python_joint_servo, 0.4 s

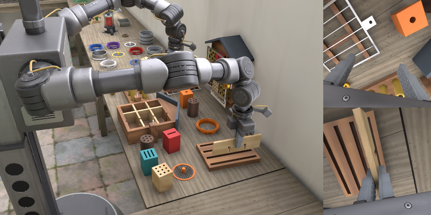R joints 100 11 -129 45 -69 32 -54, 685 -271 902, 0 0 -100, 2 -100 0, 7. L joints 112 24 -125 84 -66 23 110, 599 262 948, 0 0 -100, -61 -79 0, 76. Torso joints 702. Base. Camera 231 -1013 1585, 19 82 -54, 97 -23 0
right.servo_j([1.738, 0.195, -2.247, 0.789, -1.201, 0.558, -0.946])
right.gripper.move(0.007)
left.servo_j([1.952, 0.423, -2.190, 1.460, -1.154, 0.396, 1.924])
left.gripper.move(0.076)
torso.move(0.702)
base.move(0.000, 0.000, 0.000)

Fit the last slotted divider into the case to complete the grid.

right.servo_j([1.884, 0.277, -2.111, 1.153, -1.270, 0.458, -0.743])
right.gripper.move(0.000)
left.servo_j([1.954, 0.424, -2.190, 1.460, -1.155, 0.397, 1.924])
torso.move(0.701)
